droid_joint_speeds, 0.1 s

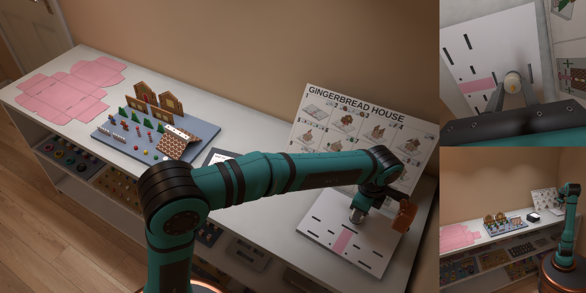R joints 54 4 107 0 69 60, 424 -498 55, 0 0 -100, 91 -41 0, 34. Camera -227 -277 959, 66 21 -72, 25 -97 -5

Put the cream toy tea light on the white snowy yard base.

[0.00, 0.02, 0.04, 0.00, -0.05, 0.00, 1.00]
